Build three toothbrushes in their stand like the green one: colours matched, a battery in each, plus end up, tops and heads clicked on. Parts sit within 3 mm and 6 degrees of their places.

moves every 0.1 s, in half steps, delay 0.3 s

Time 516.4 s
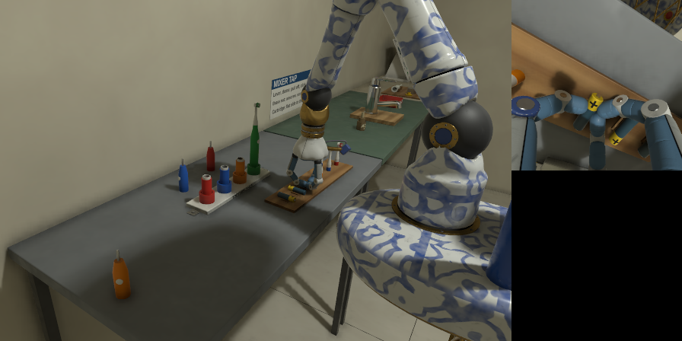C524 R539616480500600500441500419009t500480633i507505633m493505633e557482446

R498464498496506501500
R494448491489516504500
R489440484480528508500
R486434481471536511500
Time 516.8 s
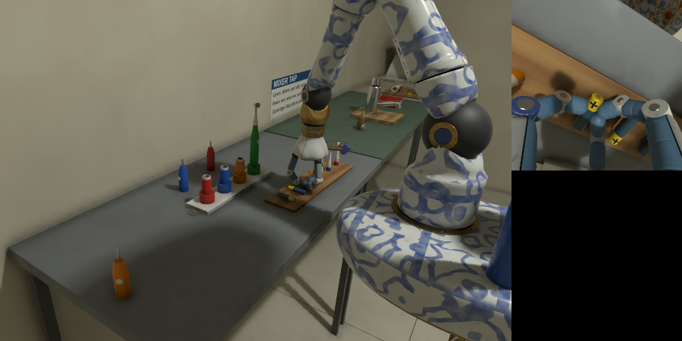C524 R539615480500600499441499419009t500481633i507505633m493505633e558481446

R480432478467540512500
R476438479465542513500
R475446481464544517500
R477454483464544517500
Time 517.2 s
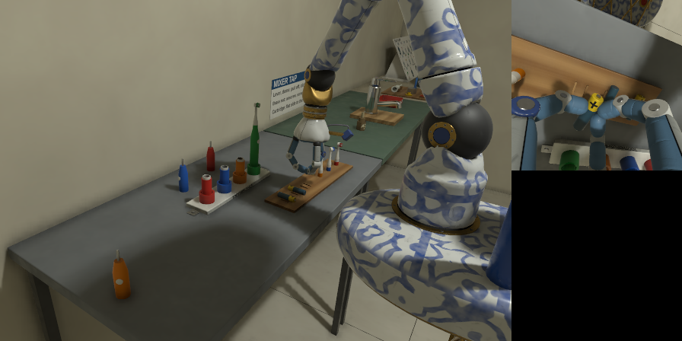C524 R537602477493599487427487433009t500481633i507505633m493505633e566476442

R477458483464542517500
R475464485466542518500e509502508
R474470487466542518500
R474474487465542520500
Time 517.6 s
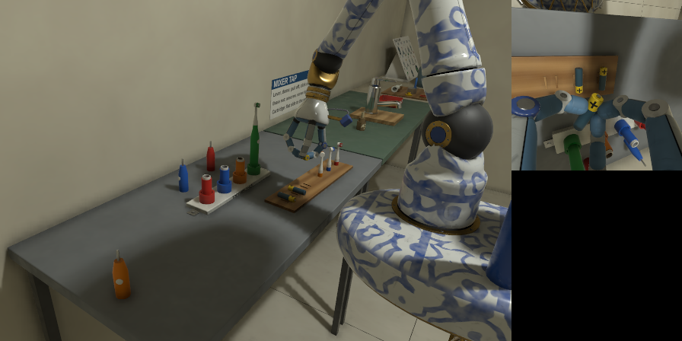C524 R531590472476592468414465464009t500481633i507505633m493505633e571474441

R476476489465542520500
R475478493465542520500
R475480493465542520500
R475484495465540520500
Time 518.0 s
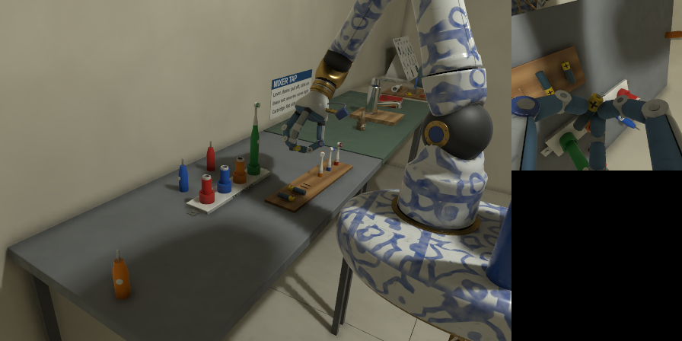C524 R525583469453578458414449503009t500481633i507505633m493505633e573475443

R472486496465540520500
R469488500465540520500
R471492502467540520500
R471494504467542520500
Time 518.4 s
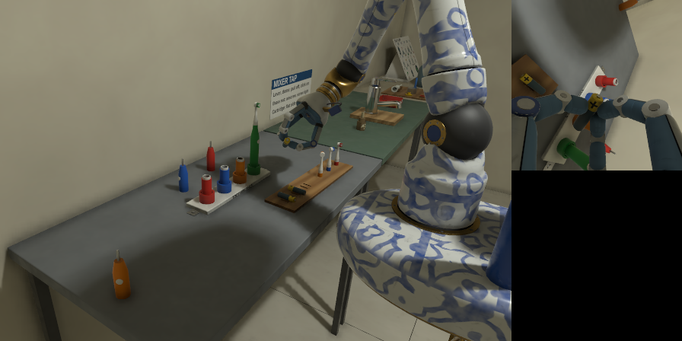C524 R518578467430559459429443541009t500481633i507505633m493505633e575476446

R470498508465542520500
R467502514465540520500
R465506520467540520500
R465510524467542522500
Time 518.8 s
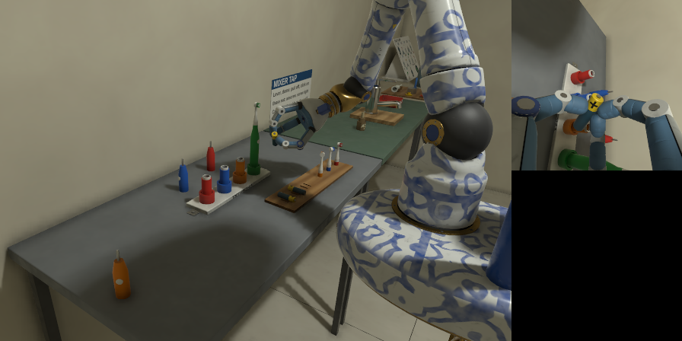C524 R511576468412538471454449573009t500481633i507505633m493505633e575478451

R463514529467542522500
R460518535469540522500
R460524539469540522500
R461532543469538520500
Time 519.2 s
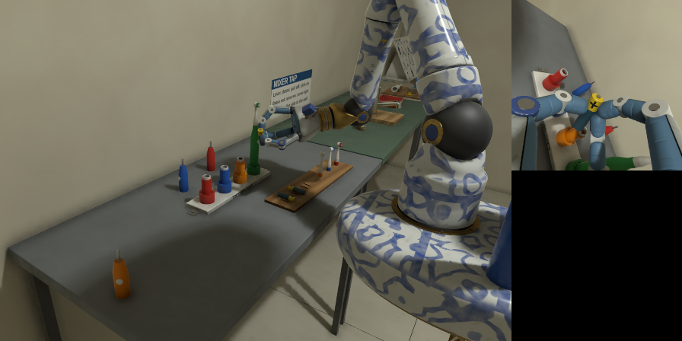C524 R504576473402519493486466593009t500481633i507505633m493505633e573485460

R465536544472536519500
R473534533481526514500
R484526519490514508500
R493514507495506505500
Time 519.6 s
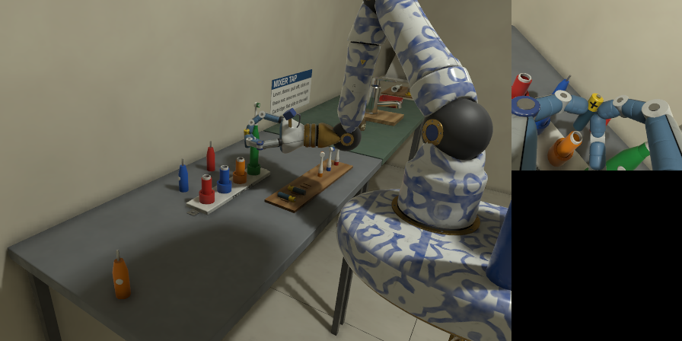C524 R496581482402505518518488598009t500481633i507505633m493505633e567497471

hold
R498500500
hold
R500502500
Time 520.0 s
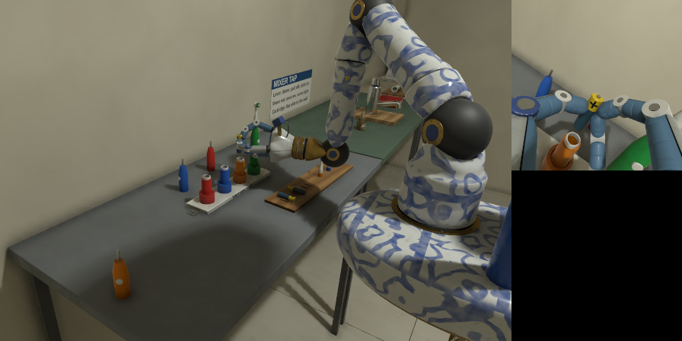C524 R492586488405500531531500595009t500481633i507505633m493505633e564506477

R504508501500500498500
R508516502503500496500
R506520501
R502520500
R502518500
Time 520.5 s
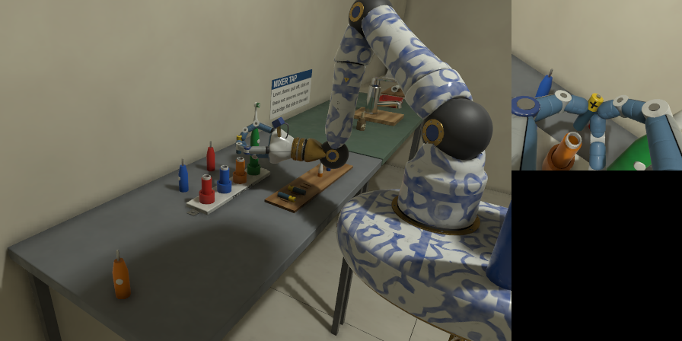C524 R492587488405501531531500595009t500481633i507505633m493505633e563507477

R502518502
R500518502
R500516500
Rt500504498i499498497m501498497
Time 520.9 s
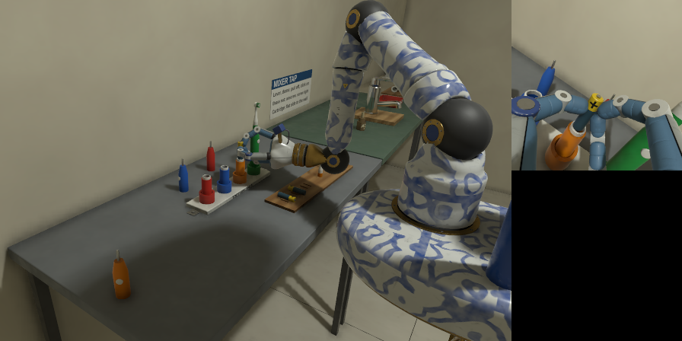C524 R493592488405501531531499595009t500481633i507505633m493505633e562511479

Rt500501499i506502499m494502499
Rt500499500i510504500m489505500
Ri511504500m489504500
Rt500498500i509504500m491504500
